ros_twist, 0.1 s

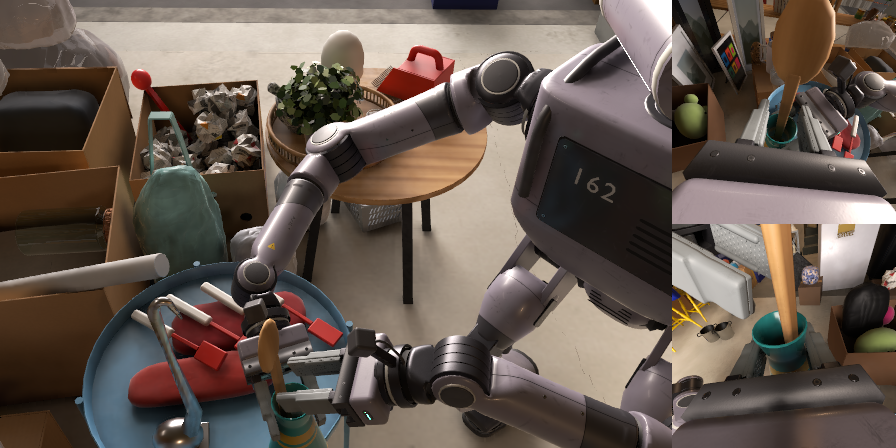R 577 -161 737, 39 88 -26, 91 -41 -1, 51. L 570 -166 818, 50 -75 -43, -83 -55 -1, 40. Camera 820 163 1499, -49 -51 -70, -72 70 0

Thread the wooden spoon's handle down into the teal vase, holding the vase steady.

right_twist: {linear: {x: 0.002, y: -0.053, z: -0.007}, angular: {x: -0.07, y: -0.05, z: -0.26}}
right_gripper: {position: 0.041}
left_twist: {linear: {x: -0.079, y: 0.151, z: 0.007}, angular: {x: 0.00, y: 0.00, z: 0.00}}
left_gripper: {position: 0.040}
